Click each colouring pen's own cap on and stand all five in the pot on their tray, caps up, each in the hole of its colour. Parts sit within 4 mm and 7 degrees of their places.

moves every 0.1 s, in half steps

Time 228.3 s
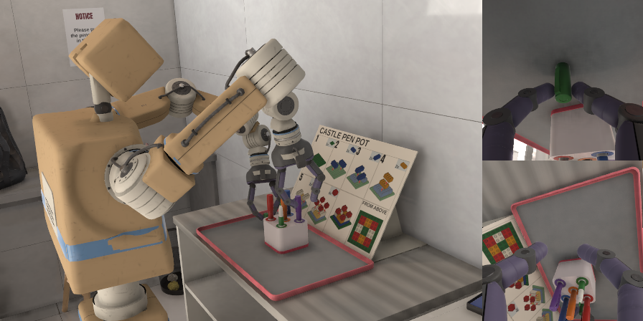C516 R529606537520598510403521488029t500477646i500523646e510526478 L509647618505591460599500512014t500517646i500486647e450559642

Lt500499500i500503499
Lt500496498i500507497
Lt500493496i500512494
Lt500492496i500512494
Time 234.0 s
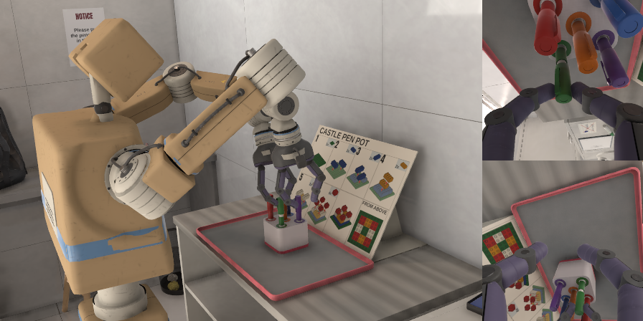C516 R529606537520598510403521488029t500477646i500523646e510526478 L518621577515591462596497528011t500515646i500487646e455546626

L497506501
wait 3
Lt500496498i500506498
Lt500499500i500501500
Lt500502500i500498500
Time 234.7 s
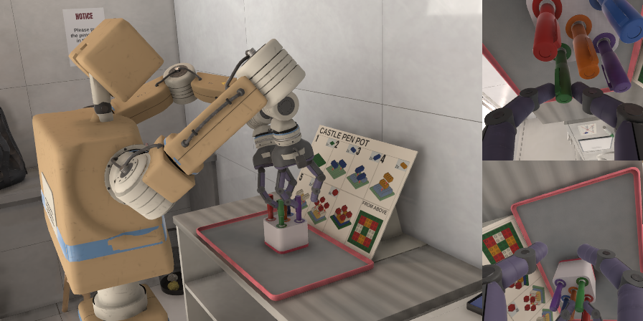C516 R529606537520598510403521488029t500477646i500523646e510526478 L518622577515591462596496528012t500516646i500487646e455547626

Lt500504500i500496500
Lt500504500i500496500
Li500497500
Lt500501500i500497500
hold
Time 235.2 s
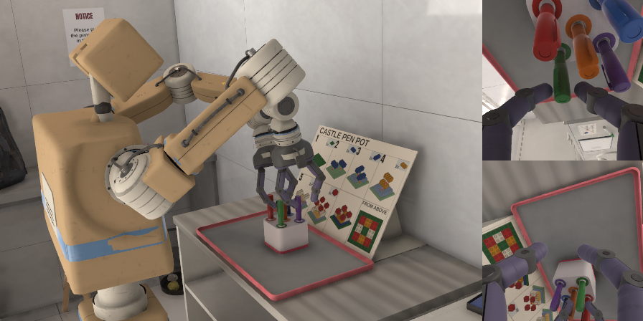C516 R529606537520598510403521488029t500477646i500523646e510526478 L518622577515591462596496528021t500520646i500482647e455546626

L496486500499500502500i500498500
L497464501497500505500
L497460501496500507500
hold
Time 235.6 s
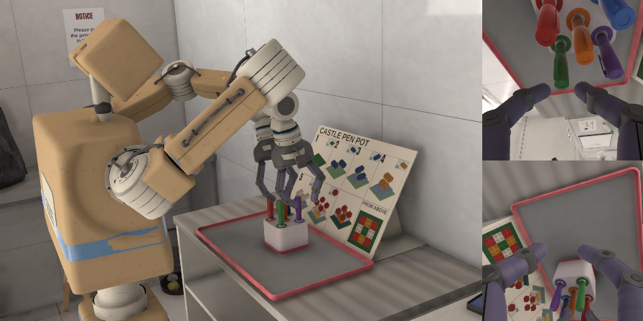C516 R529606537520598510403521488029t500477646i500523646e510526478 L518616577512591461596500529023t500520646i500480647e455544624

hold
L497498501
hold
Lt500496500i500505500
hold
